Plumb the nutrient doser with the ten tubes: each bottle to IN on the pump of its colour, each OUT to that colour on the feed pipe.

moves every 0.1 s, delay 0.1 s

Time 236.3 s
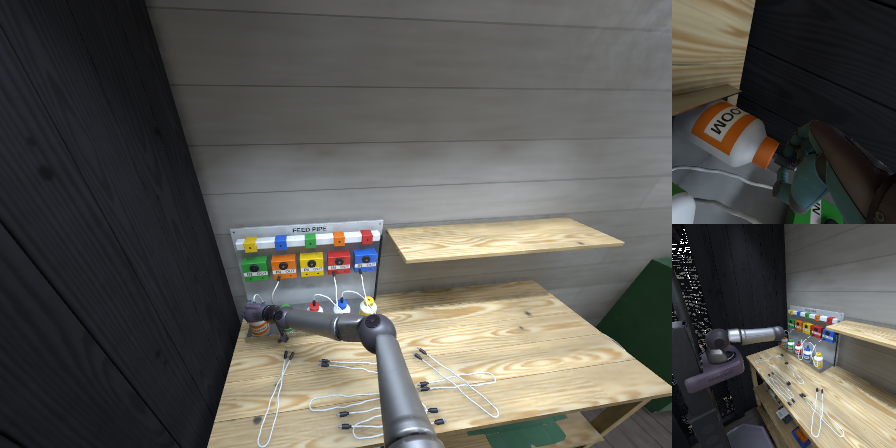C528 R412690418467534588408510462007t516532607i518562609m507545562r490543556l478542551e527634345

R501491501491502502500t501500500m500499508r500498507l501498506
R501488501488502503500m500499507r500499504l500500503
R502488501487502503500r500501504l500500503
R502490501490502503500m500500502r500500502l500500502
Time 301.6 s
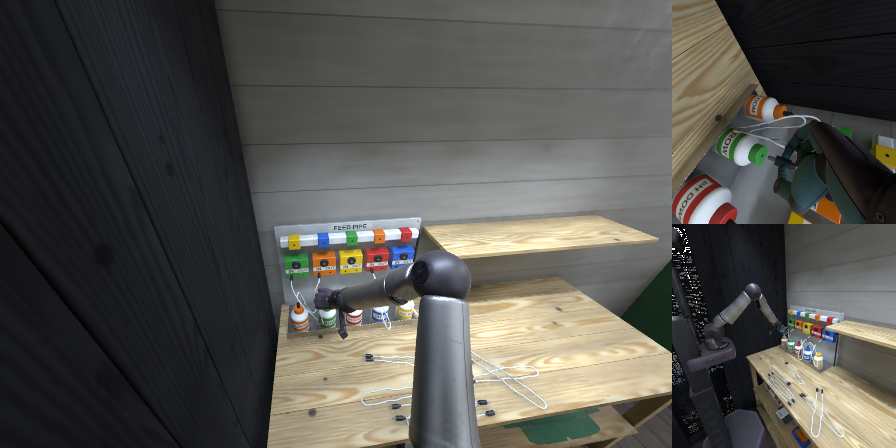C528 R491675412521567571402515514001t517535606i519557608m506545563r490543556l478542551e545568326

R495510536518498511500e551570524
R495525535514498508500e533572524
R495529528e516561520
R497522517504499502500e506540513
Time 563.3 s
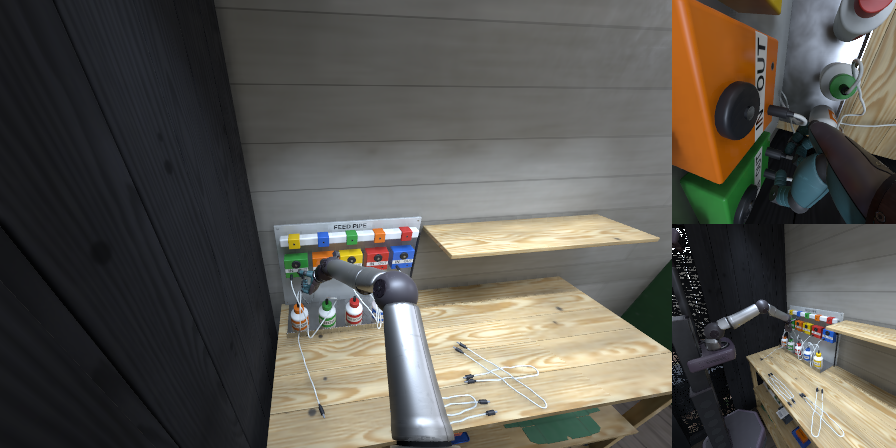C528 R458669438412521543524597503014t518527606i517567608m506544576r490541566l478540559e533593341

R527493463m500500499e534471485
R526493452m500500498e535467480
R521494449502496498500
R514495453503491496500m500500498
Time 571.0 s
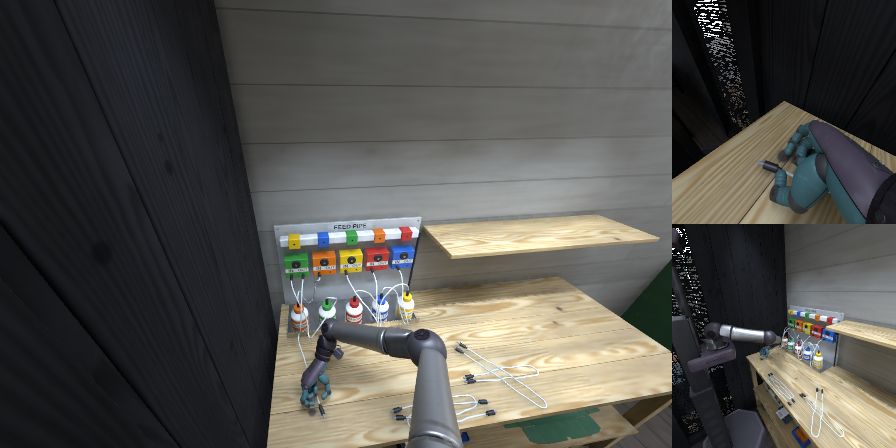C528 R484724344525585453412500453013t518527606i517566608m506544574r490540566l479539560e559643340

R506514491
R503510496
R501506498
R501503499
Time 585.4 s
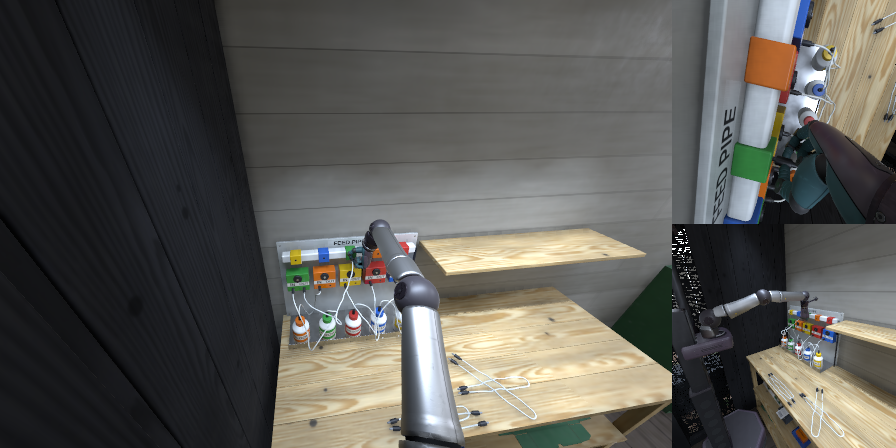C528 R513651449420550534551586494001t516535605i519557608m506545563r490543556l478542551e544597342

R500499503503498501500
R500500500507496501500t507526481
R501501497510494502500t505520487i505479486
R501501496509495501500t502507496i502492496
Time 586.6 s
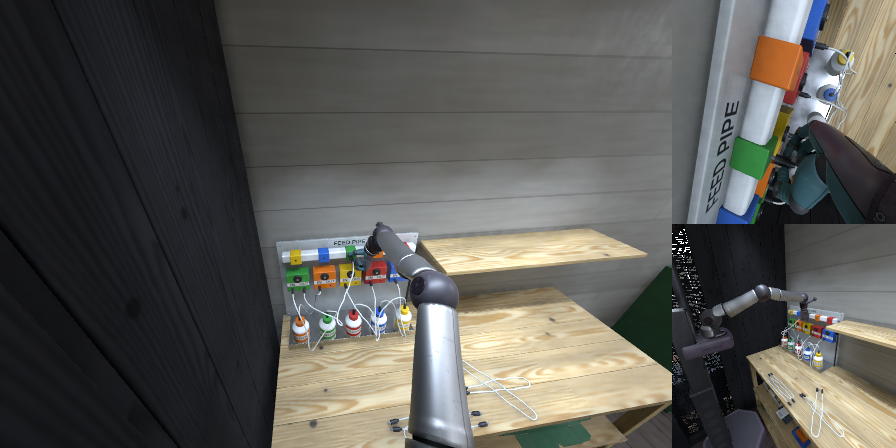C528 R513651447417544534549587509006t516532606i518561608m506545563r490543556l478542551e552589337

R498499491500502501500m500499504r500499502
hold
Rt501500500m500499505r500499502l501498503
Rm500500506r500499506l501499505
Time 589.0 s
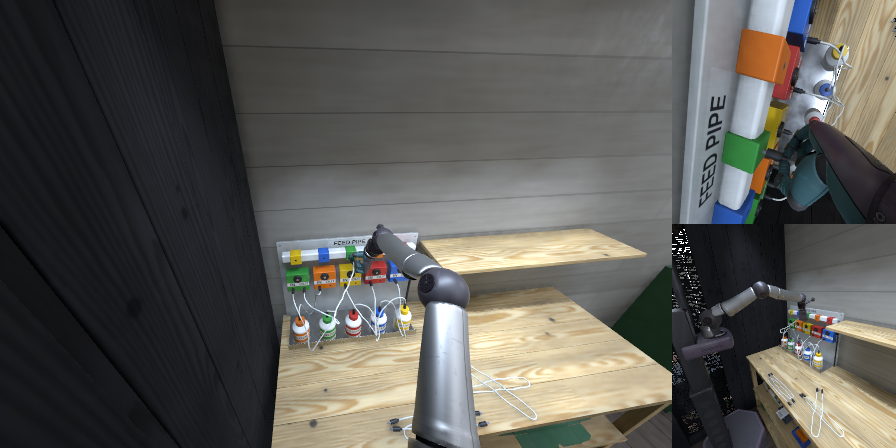C528 R513651444417543536548587507000t519540604i519554606m506544563r490541557l479540552e555586335

R500499501t504526479i507473477r499501499
R499499503r500501499l500501499
R498498506r500501499
R498497508
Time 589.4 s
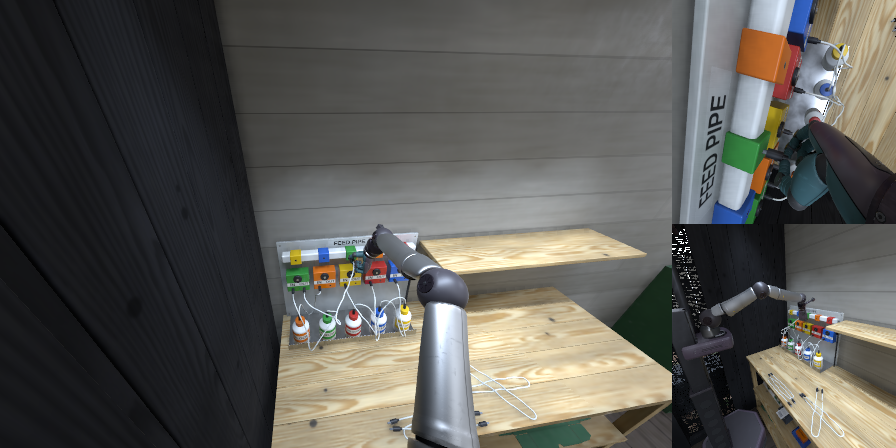C528 R512651445417543536548587507000t519541603i519554606m506545563r490542556l478541551e554586336

R498497508
hold
Rt504525481i507472479
R501497506
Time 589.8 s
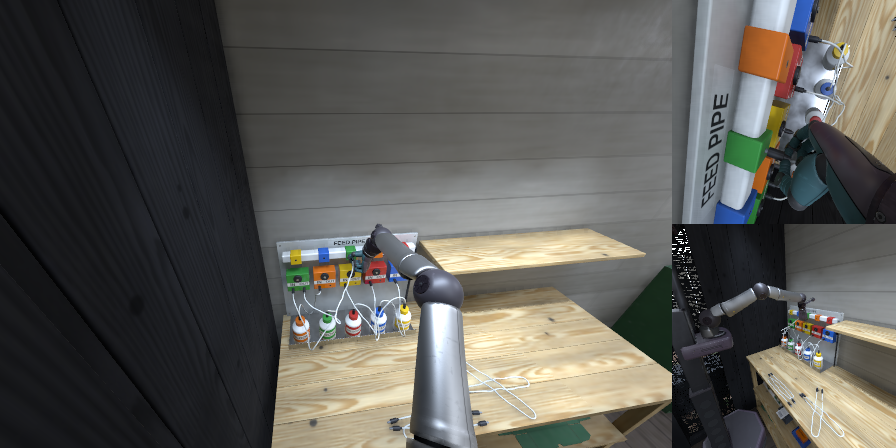C528 R512651446417543536548587506000t519542602i519555605m506545562r490543556l478542551e553588338

hold
hold
hold
hold
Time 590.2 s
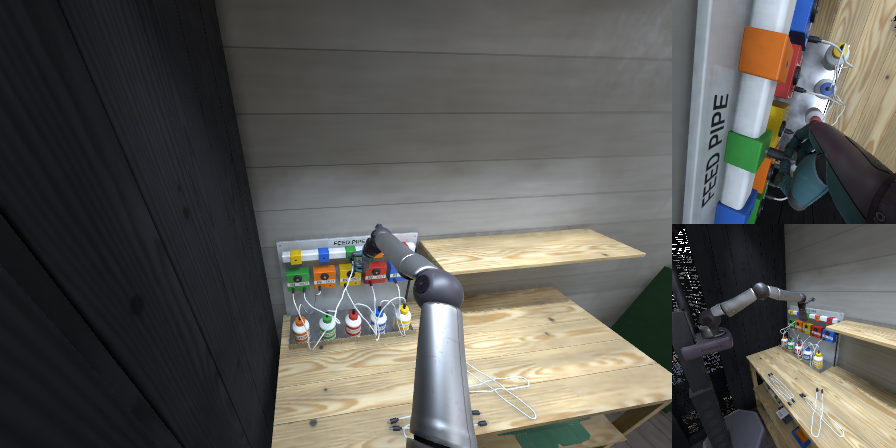C528 R512651446418543537548587506000t519542603i519555605m506545562r490543556l478542551e553588337

R501496508
R501495510
R500495511
R500496512
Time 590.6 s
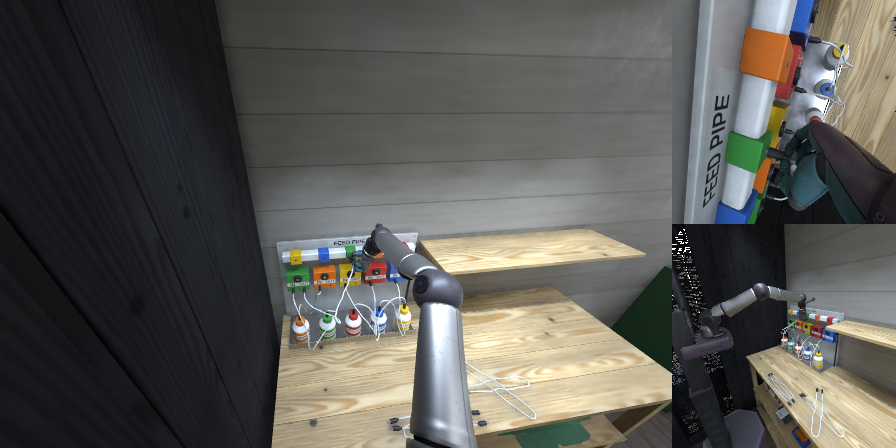C528 R512651447418543537548587506000t519542603i519555606m506545562r490543556l478542551e553588338

R500497509i507472478
hold
hold
hold
R501498500t503522484i506473482
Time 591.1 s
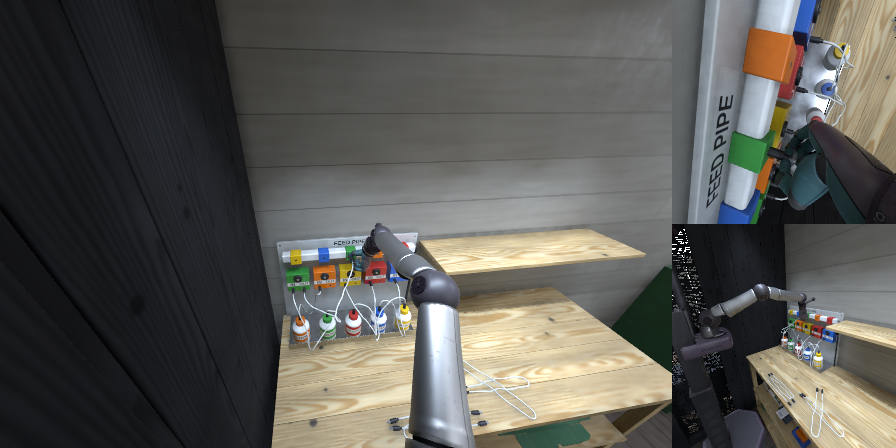C528 R512651448418543537548587506000t519543603i519555605m506545562r490543556l478542551e552589339

R501499494t503520485i506475483
R501499493t502513492i504482490m500499503r500499502l500499501
Rt500499500i501498498m500498507r500499503l501499503
Rt499488504i499510501m500499507r500498508l501498507
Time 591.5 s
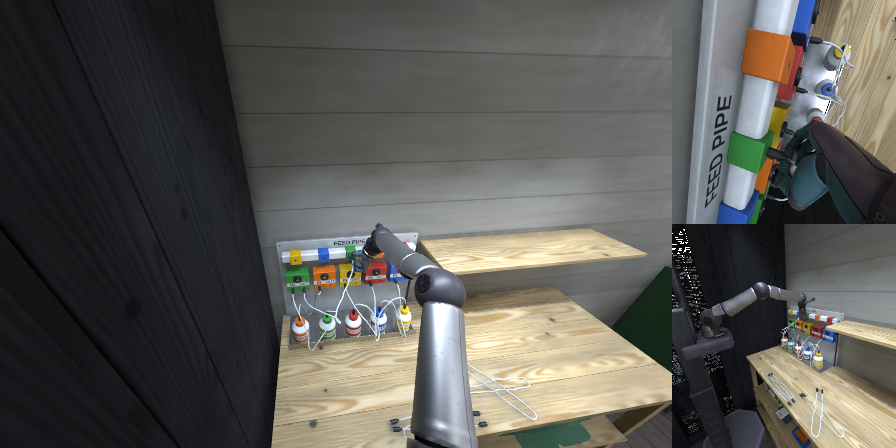C528 R512651445418543537548587507000t519541604i519555606m507544564r490542557l478541551e553587335

Rt499485504i498513501m500500509r500499506l501499505
Rt499486504i498513501m500501508r500499503
Rt499494500i499506501m499501507r500500502l500500502
Ri500500501m499501505r500500502
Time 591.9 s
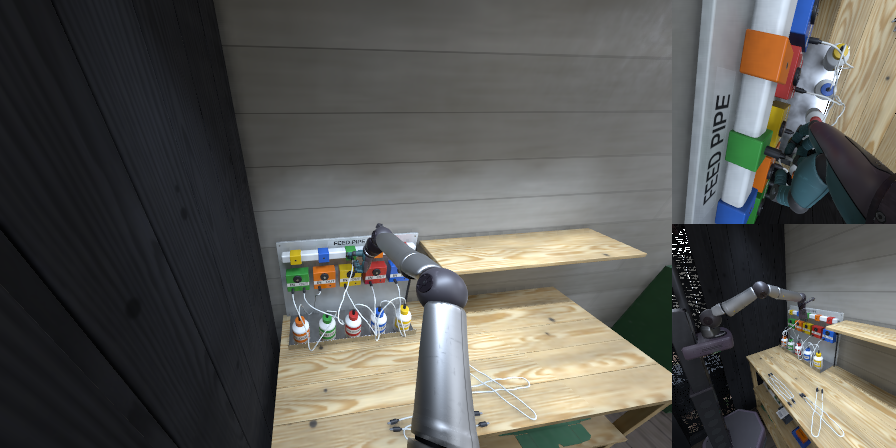C528 R512650445417543537548587507014t518526608i517568607m507543573r490541563l479540557e554586335

R500500498i500498500l500500502
R504498496t500501499r500500502
R509495493
R516492485l501500501
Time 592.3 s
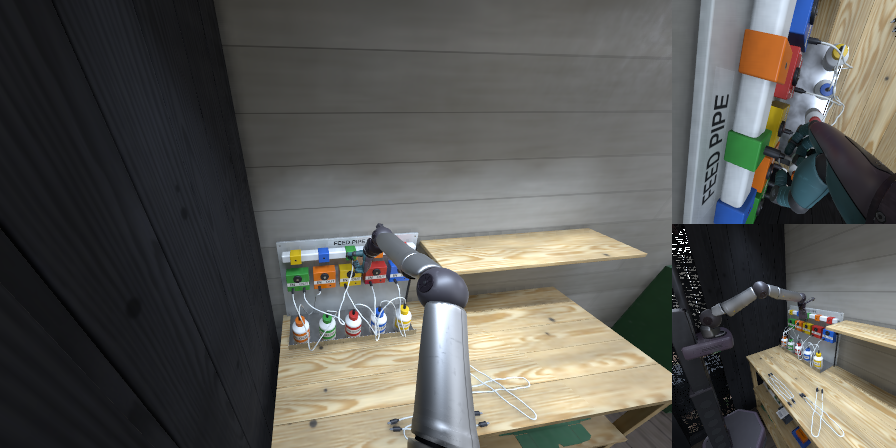C528 R513650444417543536548587507014t517527606i517567608m506544576r490541565l478539559e554585335

R521489476m501500500
R525488462m500500498
R524489450e528463463
R521494441501497499500m500500498e529463458
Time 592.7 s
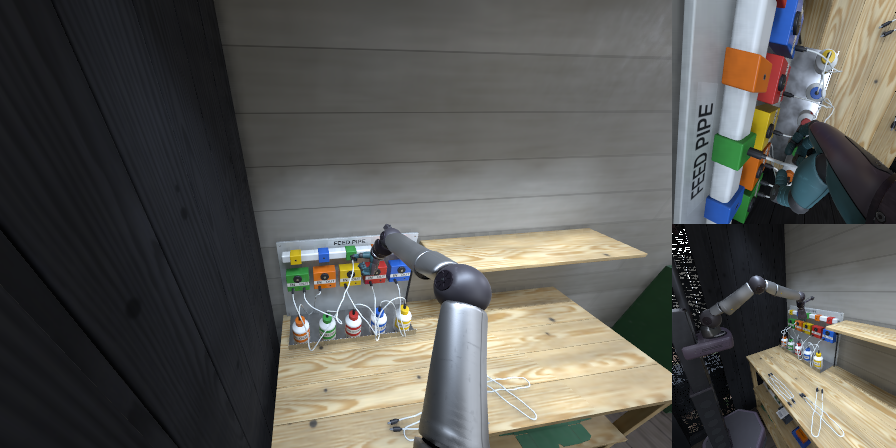C528 R519647436417543537548587507013t517527606i517567608m506544576r490541566l479539560e559578329

R517500438502494498500e527467457
R515509440504489497500e527477462
R515516443506484495500
R516523446507480494500
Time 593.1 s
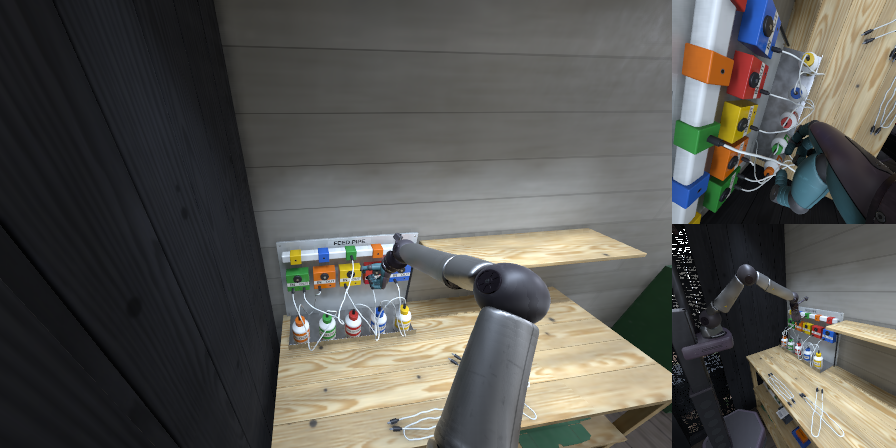C528 R525648416416544532550586513013t517527606i517567608m506544574r490541566l479539560e569567315

R517527449508478494500
R517530451508478494500
R516532453508478494500
R516534454508479494500e532514481
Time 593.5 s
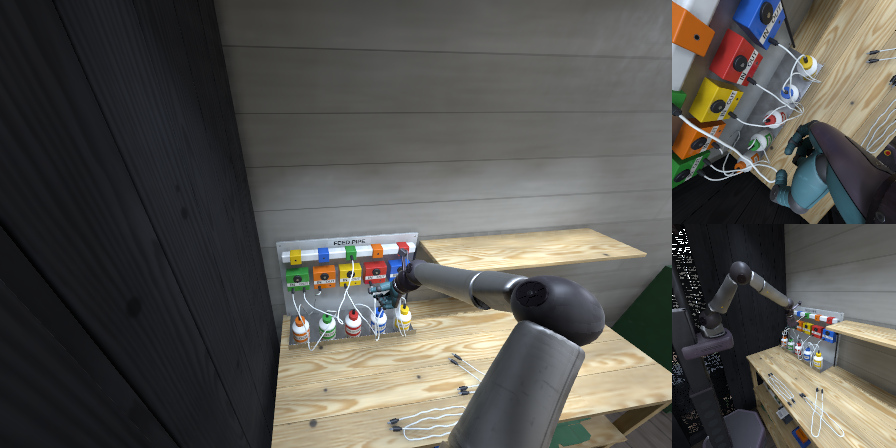C528 R531657399413548515550580533013t517527606i517567608m506544574r490541566l479539560e578565306

R516536455508479494500
R516536456508478494500
R516537457508478494500
R515538458508478494500
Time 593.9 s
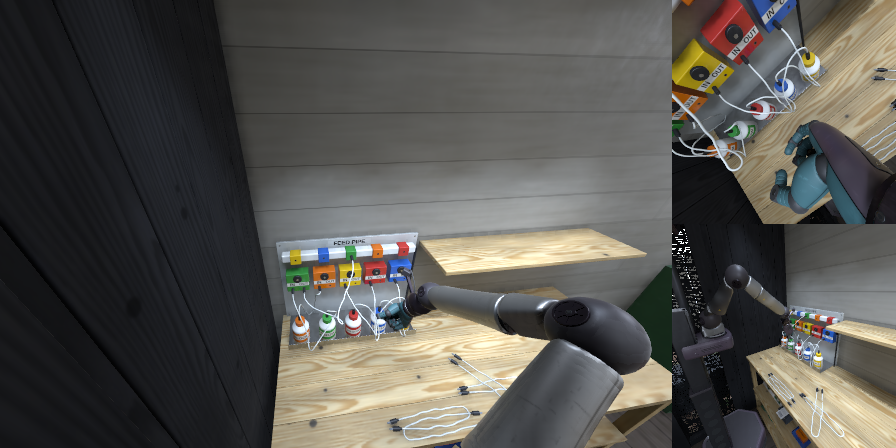C528 R536670383415553498544573553013t517527606i517567608m506544574r490541566l479539560e589570300

R515540458508479494500
R515540459508479494500
R515541459508479493500e525527485
R514541460508479493500
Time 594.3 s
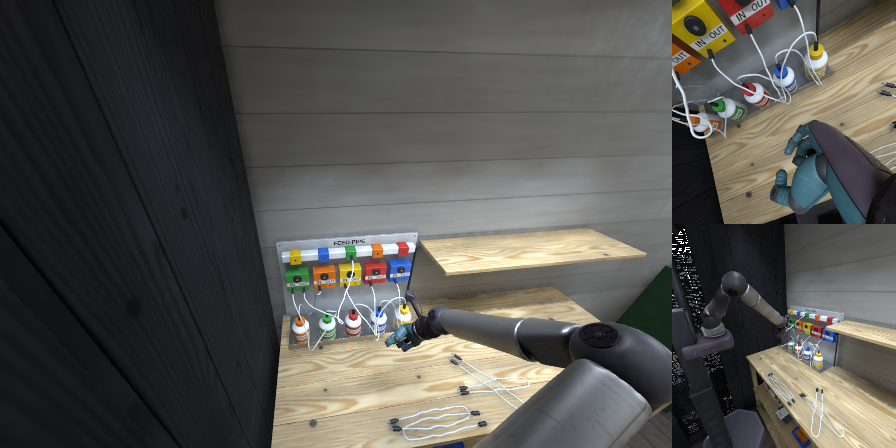C528 R542683369421560483534564569013t517527606i517567608m506544574r490541566l479539560e598578295

R514542461509479494500
R513543461509478494500
R514543462508478494500
R513544462508479493500
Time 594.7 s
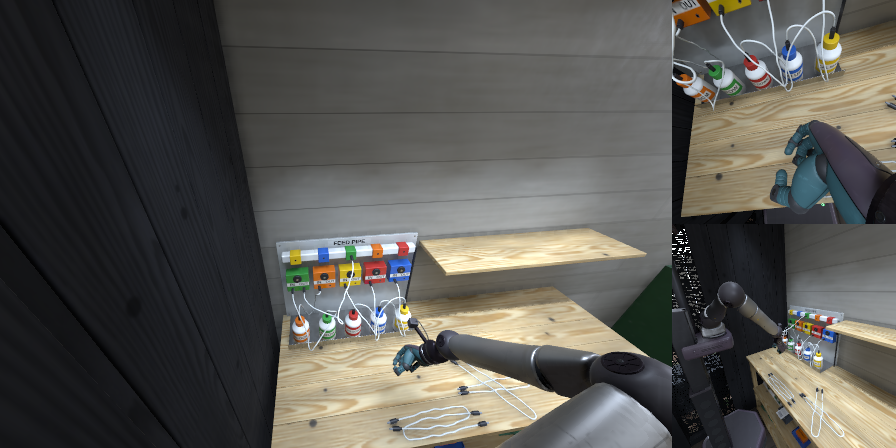C528 R547698356432567471519555582013t517527606i517567608m506544574r490541566l479539560e606588289

R513544463508479494500
R513546464508479494500
R512547465508479494500
R512548467508479493500e512536489
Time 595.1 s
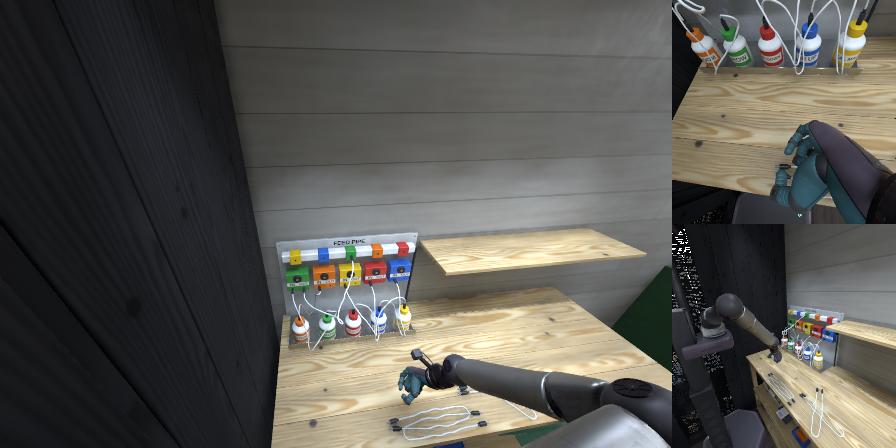C528 R552714344445575462501546589013t517527606i517567608m506544574r490541566l479539560e612598285

R511549468508479493500e511536489
R510552471507483495500
R508553475505488496500
R505539483503493498500
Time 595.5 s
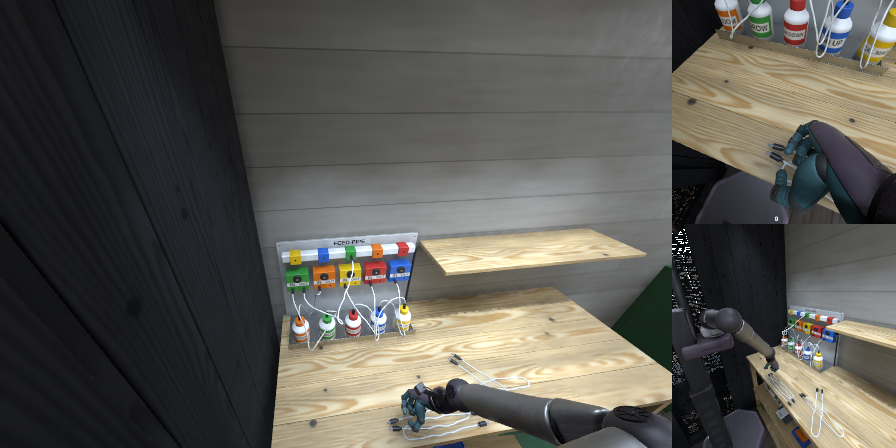C528 R557731333459581458484539591013t517527606i517567608m506544574r490541566l479539560e616611281

R502521492
hold
hold
hold
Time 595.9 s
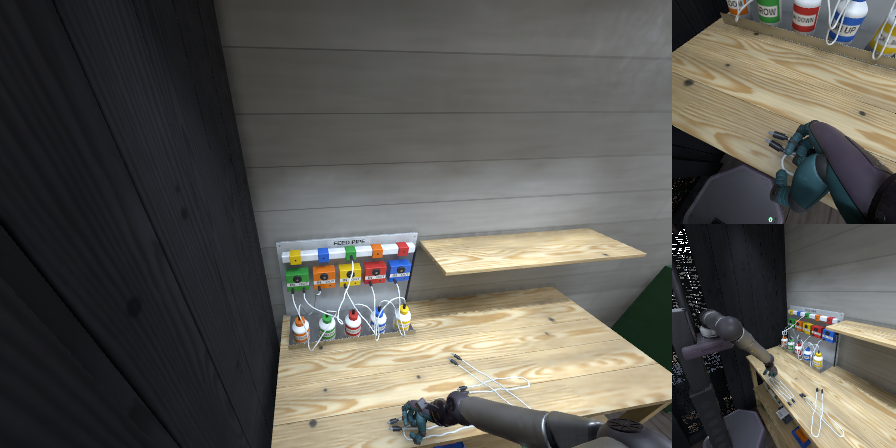C528 R558739330462582458480537591013t517527606i517567608m506544574r490541566l479539560e616619280

hold
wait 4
R495513499500499500500
R491525499500497500500
R491529499
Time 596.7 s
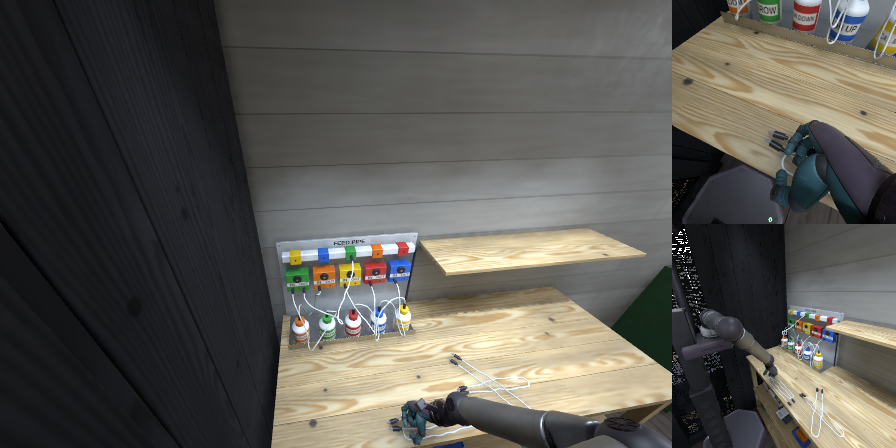C528 R557741330462582458480537591013t517527606i517567608m506544574r490541566l479539560e616620281

R494522501
R495513511
R494506521
R491503530i499504503
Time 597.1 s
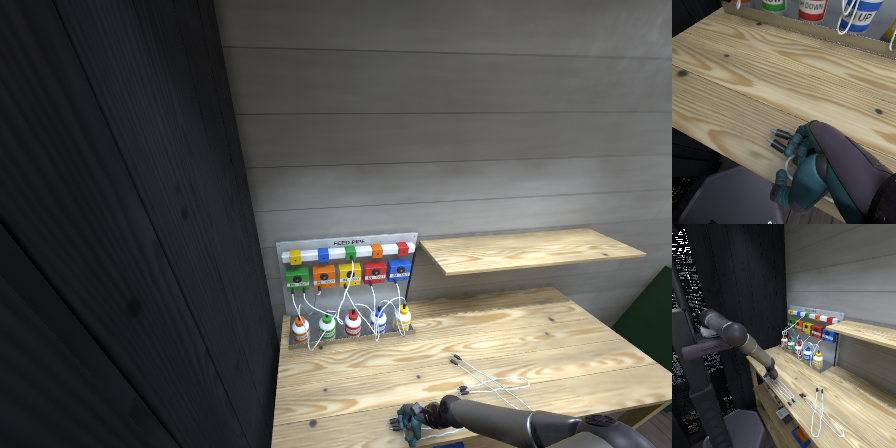C528 R555748332463583457478537590011t517527606i518563605m506544574r490541566l479539560e615627285

R491500531e492505522
R493492523i499503502e495499514
R496485513501500500500i499503501e499492504
R498484511507500503500e505501486
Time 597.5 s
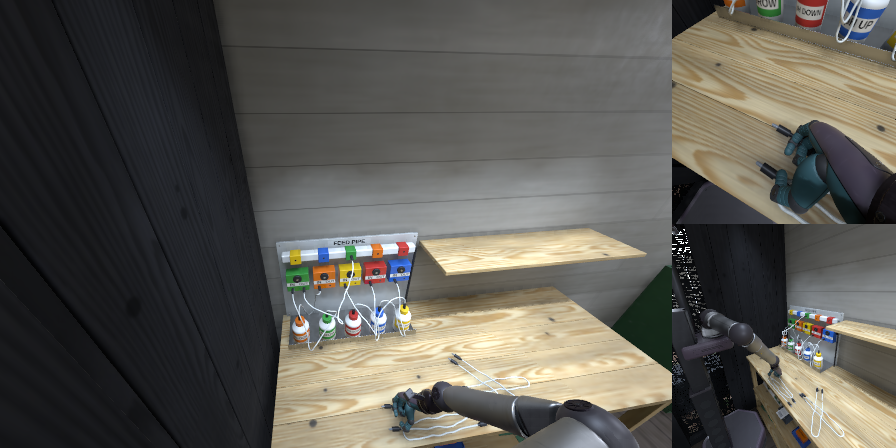C528 R553747341463582457478537590013t517527606i517567608m506544574r490541566l479539560e613629291

R499486515513501506500i500500499e510519465
R500490519517501509500i500499499
R501492521519501509500
R500492522520501510500i500499500
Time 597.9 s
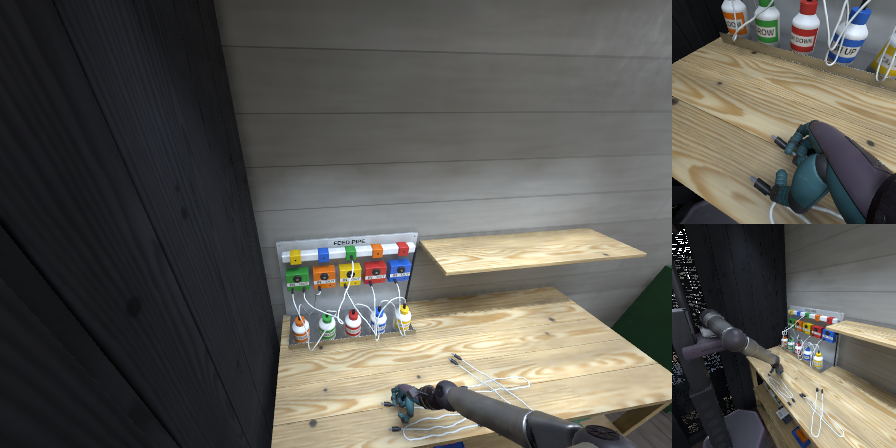C528 R552743347457585469476523595013t517527606i517568608m506544574r490541566l479539560e615633283

R500493521520501509500
R500495515515501507500
hold
R500498502503501501500
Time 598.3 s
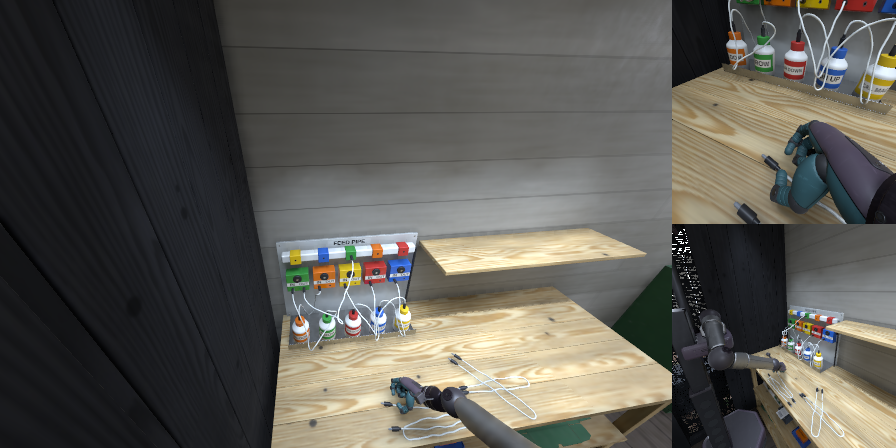C528 R552741354449585487476501597013t517527606i517567608m506544574r490541566l479539560e614650267

hold
hold
R499500500
R497503499500504500500
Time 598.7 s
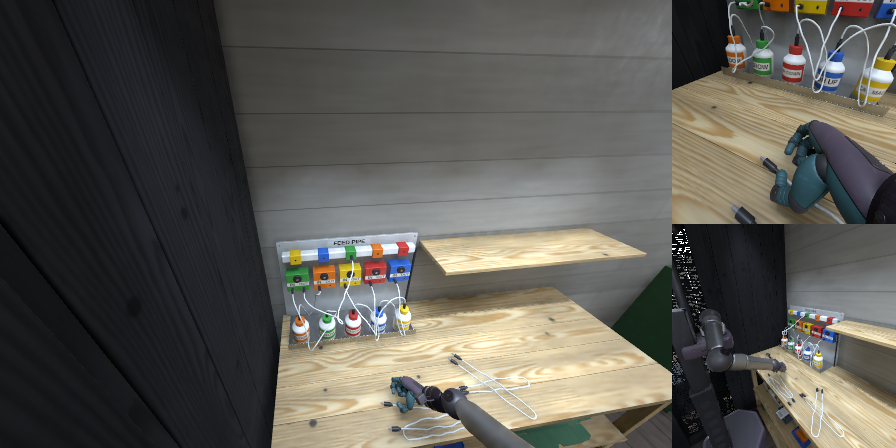C528 R552741355448585488477500597013t517527606i517567608m506544574r490541566l479539560e614652265

R494507499500510500500
R491511498500515500500
R490512498500518500500
R489513498500519500500
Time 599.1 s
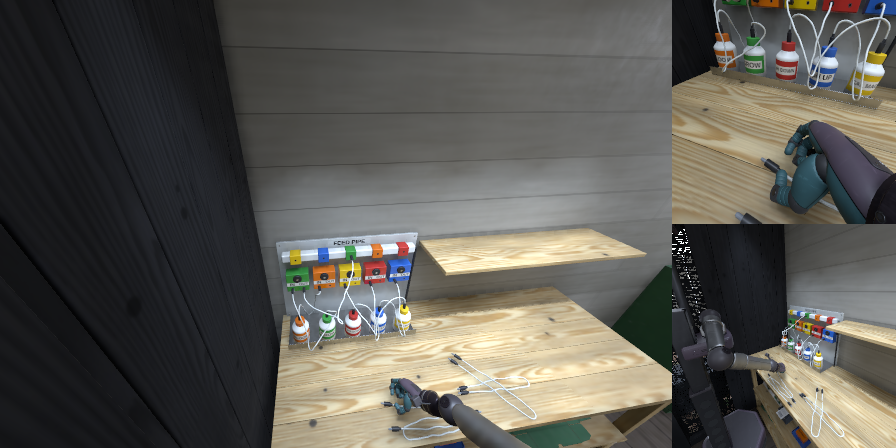C528 R550743355447585494488500599013t517527606i517567608m506544574r490541566l479539560e614650266

R489513498500520500500
R491513498500517500500
R493514499
R496512499
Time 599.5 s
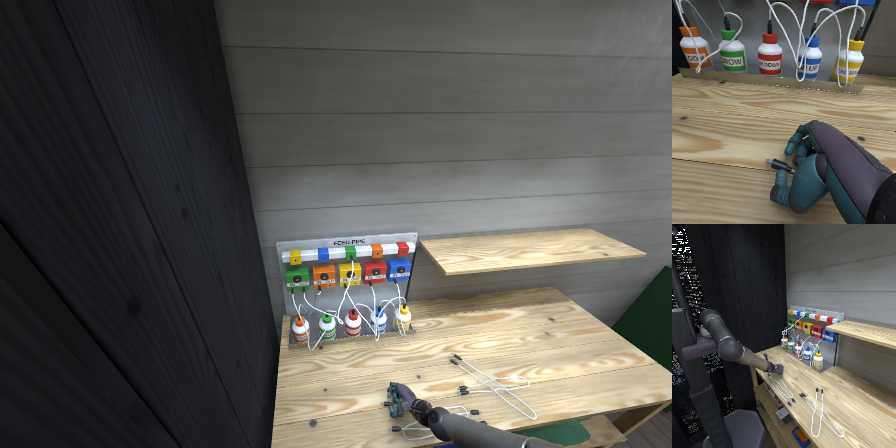C528 R547748355447585505509500600013t517527606i517567608m506544574r490541566l479539560e615643277

R497509499
hold
hold
hold
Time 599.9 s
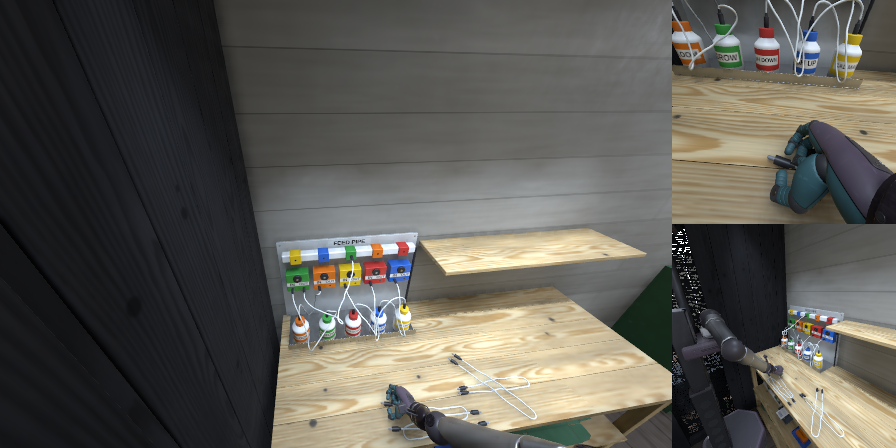C528 R546751355447585506511500599013t517527606i517567608m506544574r490541566l479539560e614644280

Rt500504501i500495500
hold
Rt500504500i501495500
Rt500503500i501495500
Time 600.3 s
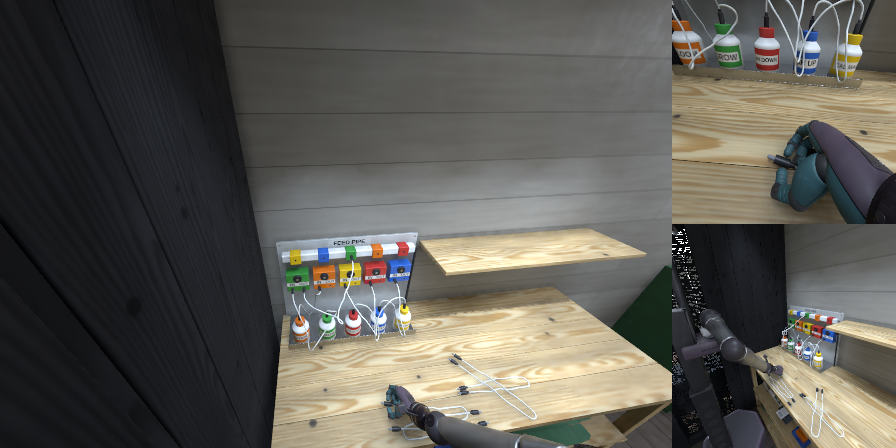C528 R546751355447585506511500599008t517530607i518563608m506544574r490541566l479539560e614644280

Ri501495500
Ri500495500
Ri500499500
Rt501507496i501491495m500500498r500500499l500500499
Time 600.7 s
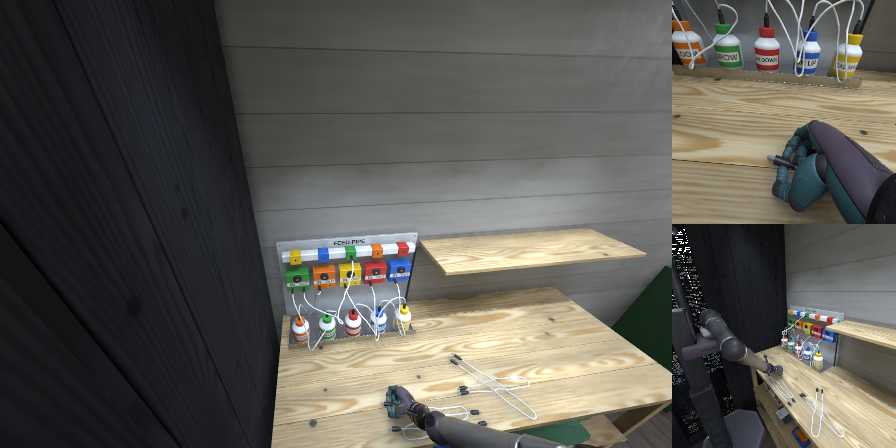C528 R546751355447585506511500599004t517532607i518559609m506544574r490541566l479539560e614644280

Rt502516491i503484490m500500497r500500497l500500497
Rt503522486i505479485m500500497
R500499500m500500497r500500497
R500493500i504480486m500500497r500500497l501501498
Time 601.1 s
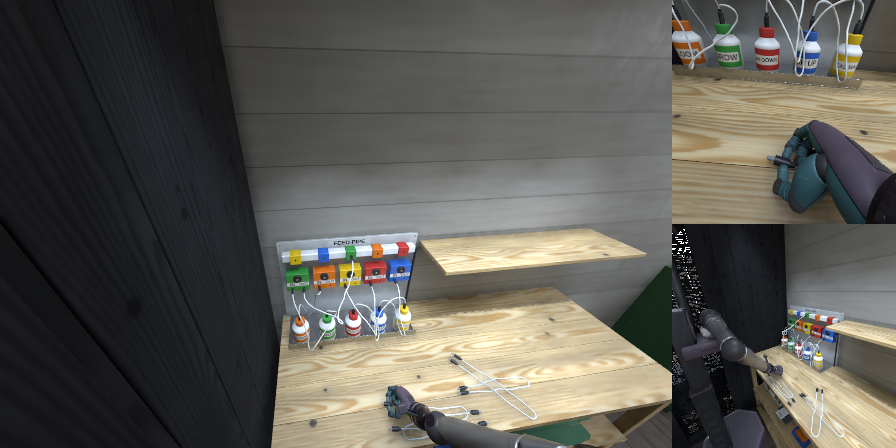C528 R546751355447585506511500599001t517534606i519557607m506544571r490541563l479539557e614644280

R500485499t503520488m500500497l501501498
R499473499m500500497r500500497l501501498
R499466499m500500497r500500497l500500498
R499471499
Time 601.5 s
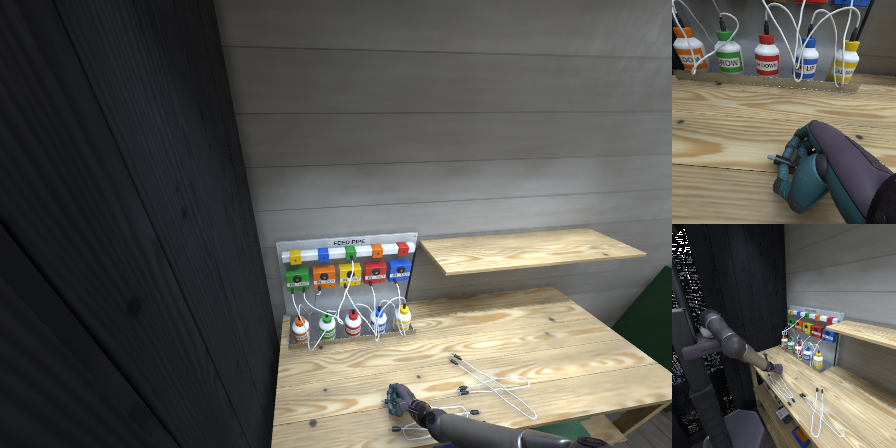C528 R546745355447585506511500599000t518535606i518557608m506544568r490541560l479541555e615640281

Rm500500497r500501497l500500498
hold
hold
Rm500501498r500501498l500501499
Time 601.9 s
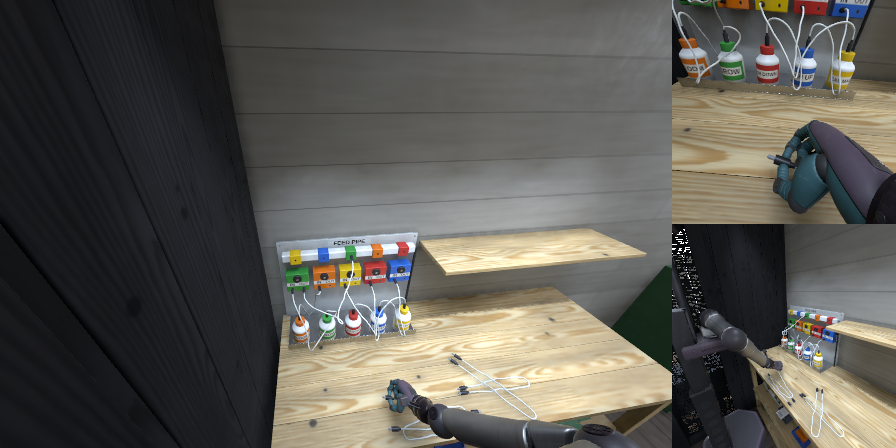C528 R546740355447585506511500599000t518535606i518557608m506544564r490541557l479541552e615632283

hold
R508492500500503500500
R524478502500506500500
R539464504500509500500
R548457504500511500500
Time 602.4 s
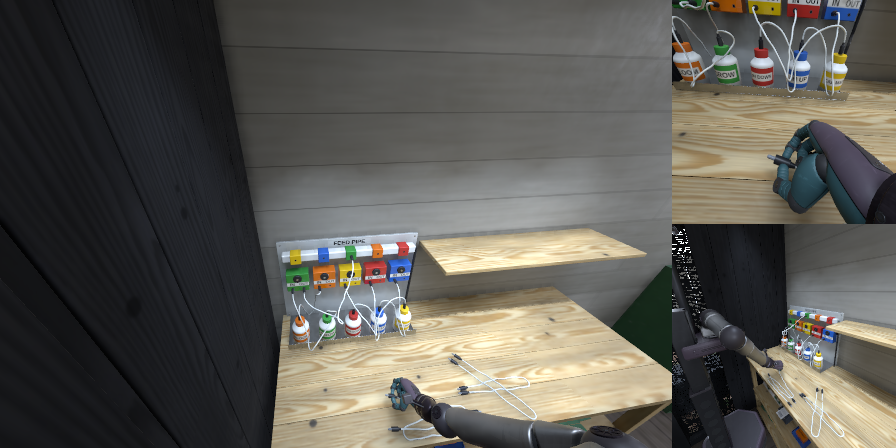C528 R551736355447585508515500599001t518535606i518557608m506545563r490542556l478541551e616630281

R550455504500512500500
R550456504500512500500
R550456505500512500500
R551457506500512500500
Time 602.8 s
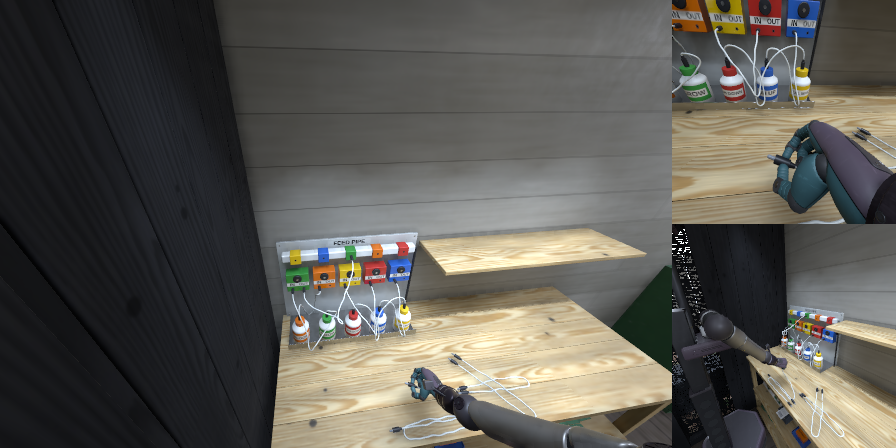C528 R570719358449585516530500595001t518535606i518557608m506545563r490542556l478541551e618613269

R551458507500512500500
R551458508500512500500
R552459508501512500500
R553459508500512500500
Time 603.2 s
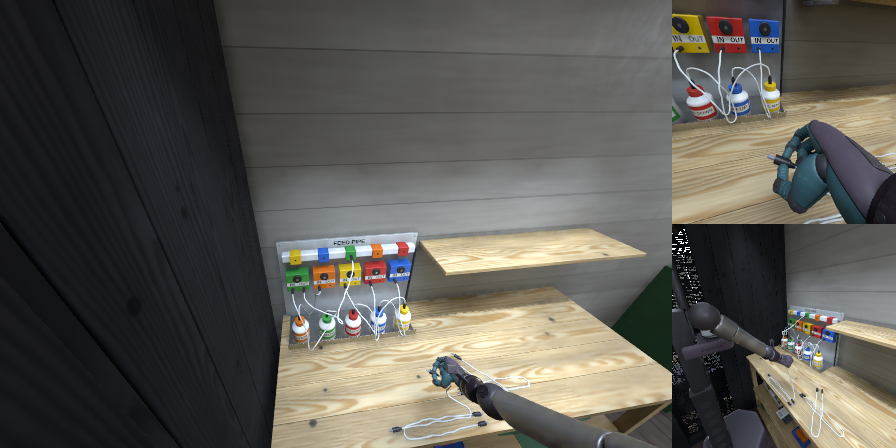C528 R585707360452585522542500591001t518535606i518557608m506545563r490542556l478541551e617604263

R552460508500512500500
R552459510500512500500
R550458511500512500500
R548456512500512500500
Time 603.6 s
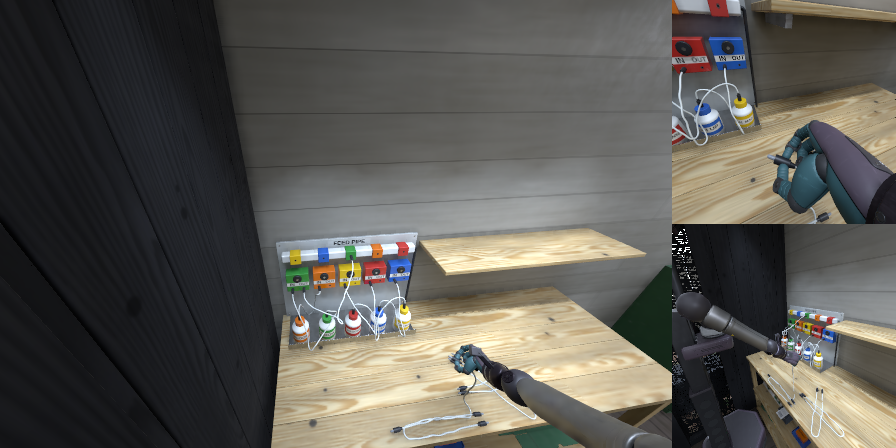C528 R603694364455585529554500584001t518535606i518557608m506545563r490542556l478541551e614595257

R543452513500512500500
R538447514501512499500
R530443515501512499500
R522440517500512499500
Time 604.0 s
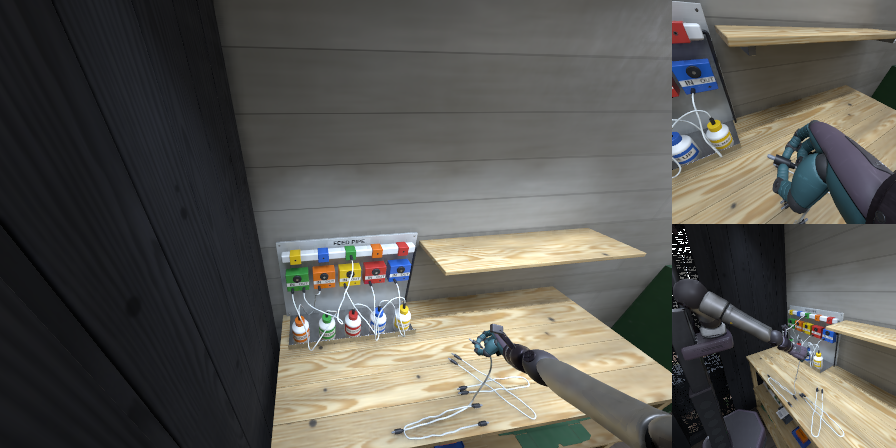C528 R618677368460585535565500576001t518535606i518557608m506545563r490542556l478541551e610585257

R514437518500512500500
R507435518500511500500
R501435518500512500500e460453517
R496435518500512500500e455454518
